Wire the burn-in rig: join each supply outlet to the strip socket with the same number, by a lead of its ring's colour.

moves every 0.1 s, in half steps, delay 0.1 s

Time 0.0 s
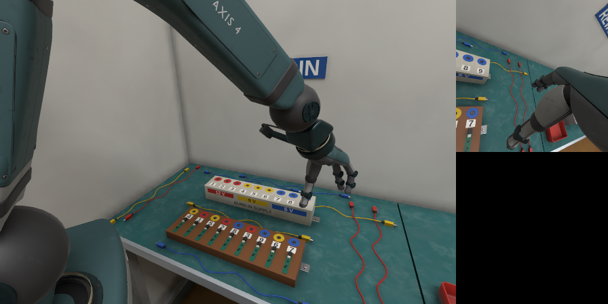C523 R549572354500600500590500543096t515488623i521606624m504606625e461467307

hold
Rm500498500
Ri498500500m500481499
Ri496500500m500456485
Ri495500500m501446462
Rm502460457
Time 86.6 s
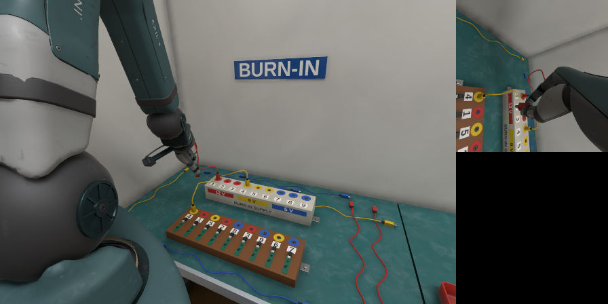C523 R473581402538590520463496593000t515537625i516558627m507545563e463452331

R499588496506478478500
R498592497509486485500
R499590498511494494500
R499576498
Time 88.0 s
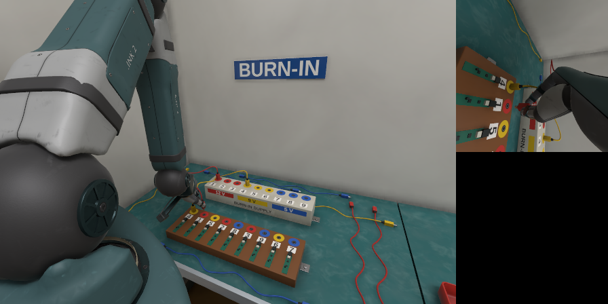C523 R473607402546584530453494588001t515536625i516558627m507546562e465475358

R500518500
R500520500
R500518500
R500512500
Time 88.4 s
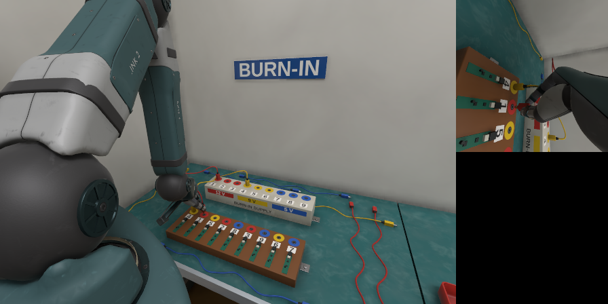C523 R473611402544585530455492589001t515536625i516558627m507546562e466479361

R502510499
R500508497
R500506497t501515495i503483494m500500501
Rt502517494i504481493
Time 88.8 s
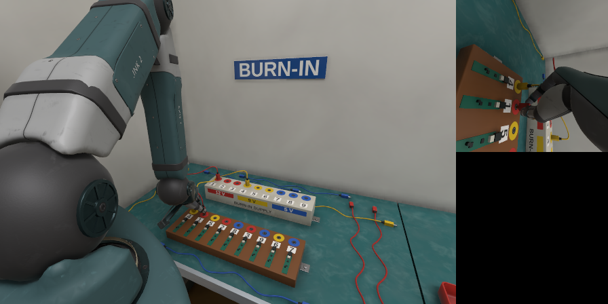C523 R473613401544585530455492589000t515536625i516558627m507546562e466480362

Rt502519493i504479492
Rt502521492i503477490
Rt503523491i501475489
R500504497t503524491i501474489
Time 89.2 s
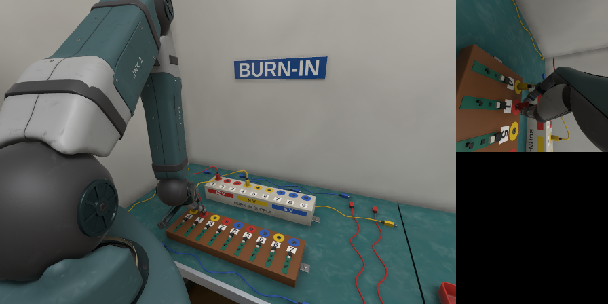C523 R473613402544585530455492589000t514537625i519557627m507546563e466480363

R502504499t504525490i503473488
R504506499t504525490i504473488
R504506499
hold
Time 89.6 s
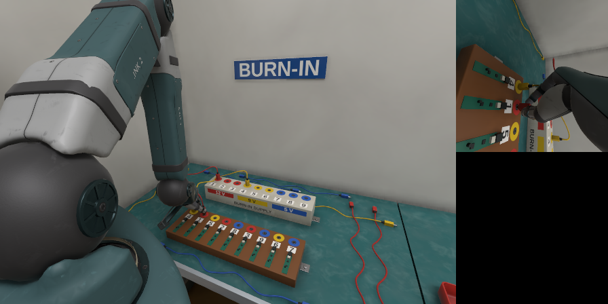C523 R473613402544585530455492589000t513537625i516557627m507546563e466481363

hold
Rt504522491i504476489m500499501
R502502499t503511496i502488495m500499504
Rt502498499i500501498m500497506
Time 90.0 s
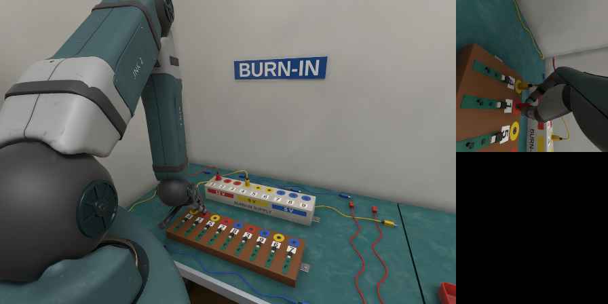C523 R473613402544585530455492589000t513537625i516557627m507545564e466481363

R502500499498502501500t501494500i499506499m499499508
R503494500492504503500t501494500i499506499
R504486505486504505500t501495500i499505500m500501505
R502482506485504507500t500498500i499502500m500500502
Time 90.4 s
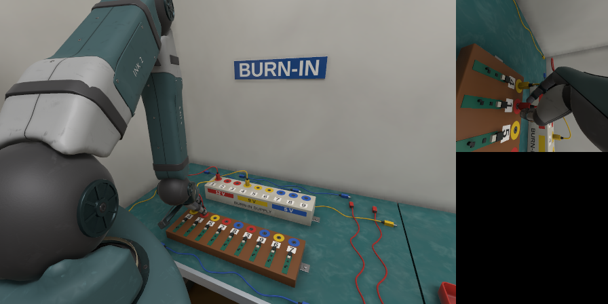C523 R473613402543586526457495590007t515531625i516563625m506544572e466478360

R502486506486504505500m500500501
R502492503
hold
hold
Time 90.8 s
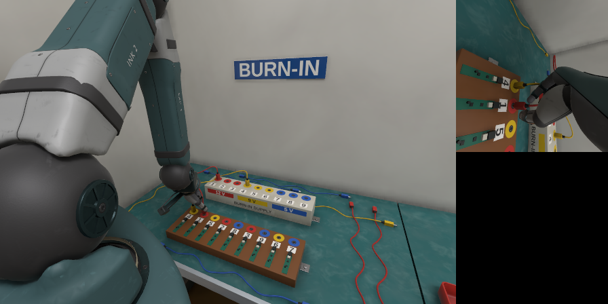C523 R474610402541589519459500591009t515530625i515564625m506544574e466474358

hold
R498500501
R498500504t500506500i500496500
hold
Rt500506500i500495500
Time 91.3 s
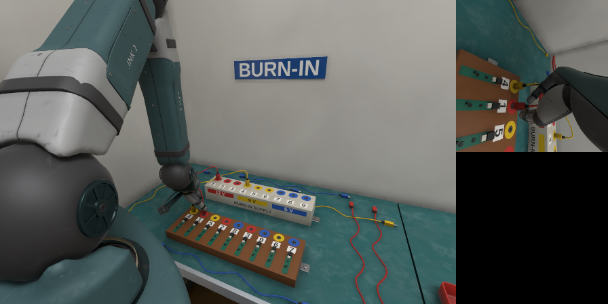C523 R474610403541589519459500591004t515534625i515561625m506544574e466474358

Rt500505500i500495500
Rt500505500i500495500
Rt500505500i501495500
Rt501504499i501496499
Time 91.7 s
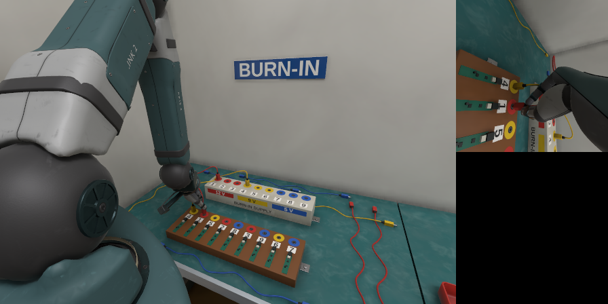C523 R473610403541589519459500591000t515538625i516557626m506544574e466474358

Rt501509497i501491497m500500499
Rt501510497i501490497m500500497
Rt501510497i502490497
Rm500500497
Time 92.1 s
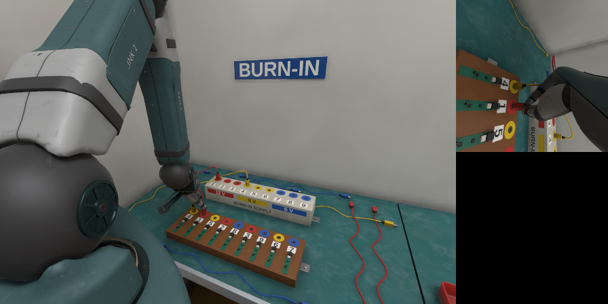C523 R473610403541589519459500591000t515539625i516556626m506544571e466474358

Rm500500497
Rm500500497
Rm500500497
R500502497m500500497
R501504494m500500497
R501506494t501510497i501490497m500500497
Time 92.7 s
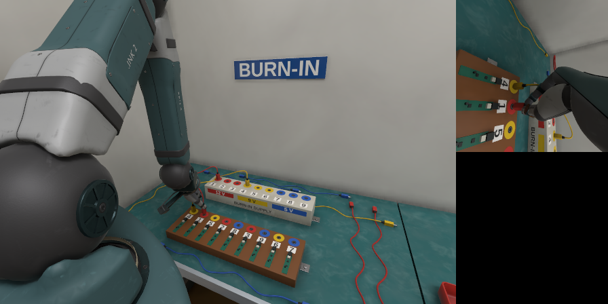C523 R474610403541589519459500591000t515539625i517556626m506544566e466474358

R500508497t501512496i501488496
Rt502514495i502486495m500501498
Rt503515495i503484494
Rt503517494i503483493
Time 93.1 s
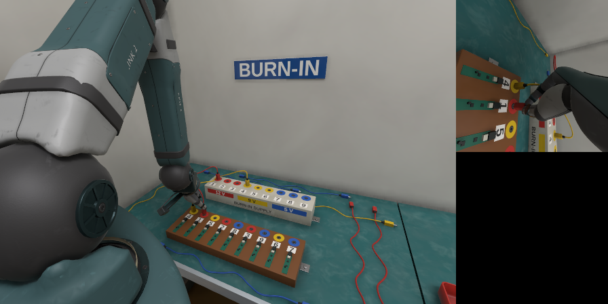C523 R473611402541589519459500591000t514540625i516555626m506545563e466474358

Rt503518493i503481492
hold
R502508499
R502510496498502501500t503518493
